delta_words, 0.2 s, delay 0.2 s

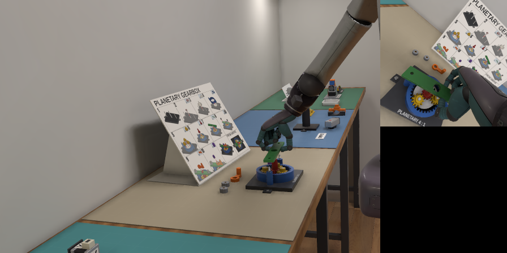R 227 385 1403, -1 100 -3, -93 0 37, 16, tips 16 22 106, 18 63 108, 6 45 64, -10 42 57, -22 41 52. Camera 467, -2 20 98, 100 8 0

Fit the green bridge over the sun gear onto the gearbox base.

R right 1 down 7 away 1 cw 3 tipleft 3 close 4t500502499i501495498m500500500r500499501l500500500
